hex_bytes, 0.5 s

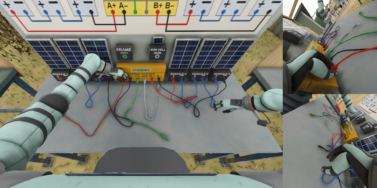R 409 542 277, 6 99 13, -91 0 42, 26, tips 12 20 104, 18 58 105, 3 58 105. L -117 550 488, 21 97 13, -98 21 0, 12, tips 13 -26 105, 17 -50 105, 4 -50 105. Base. Head 0 54. Camera 631, 0 82 57, 100 0 0

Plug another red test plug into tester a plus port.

8038017FE800800800ADC80080080080080080080080080088680E8017FC8227FDC577FD8218068007D48008007C6804800800800800800
